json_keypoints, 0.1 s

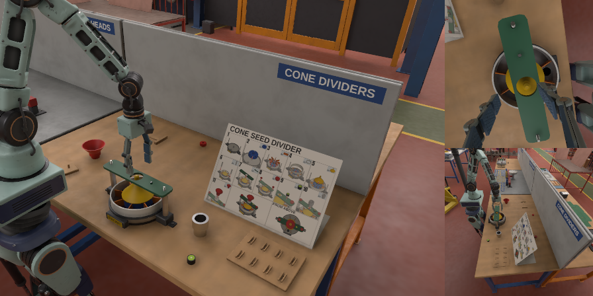R 311 -196 1027, 1 -1 -100, -100 -4 -1, 76. Base. Camera -395 -971 1714, 72 46 -52, 56 -83 5
{"arm": {"points": [309.9, -195.1, 1146.6, 358.7, -194.4, 1027.0, 263.1, -198.1, 1026.2]}, "base": [0.0, 0.0, 0.000]}

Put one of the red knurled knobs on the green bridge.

{"arm": {"points": [360.3, -184.8, 1144.1, 402.1, -181.1, 1025.3, 326.2, -193.8, 1023.1]}, "base": [-0.1, -0.2, 0.000]}
